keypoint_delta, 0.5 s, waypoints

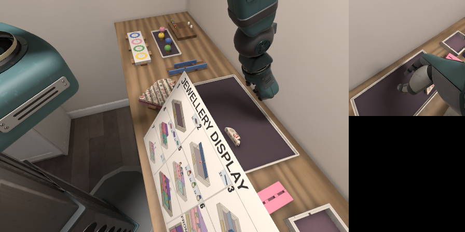R 254 393 401, 4 80 60, 65 43 -62, 18, tips 15 23 125, 15 70 126, 7 43 74. Base. Camera 1396, -2 80 60, 100 2 0

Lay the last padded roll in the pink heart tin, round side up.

R499499502503502496497498502t500500500i500500500m500500500 B508500471
